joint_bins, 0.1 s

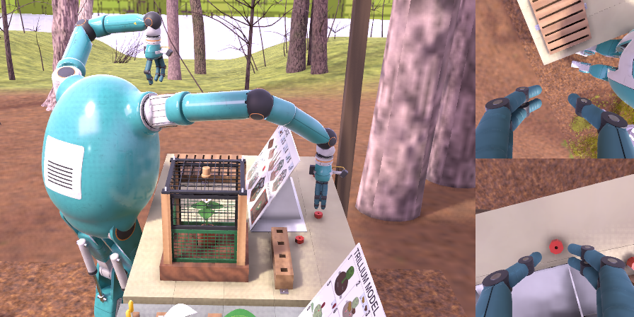R joints 86 103 -117 73 -58 57 -48, 318 -683 64, -1 0 -100, -92 -39 1, 40, tips 0 -29 145, 12 28 146, -12 28 147. L joints 118 62 -71 108 -62 99 -95, 380 115 352, -1 0 -100, -99 -16 1, 40, tips 0 29 145, 12 -28 147, -12 -28 147. Torso joints 472. Base. Camera -1277 -1366 974, 77 50 -40, 55 -84 2

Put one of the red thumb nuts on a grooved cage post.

127 127 128 128 129 127 128 80 128 128 128 128 128 128 128 128 128 128 128 128 128 128 128 128 82 128 128 128 128 128 128 128 128 128 128 128 128 128
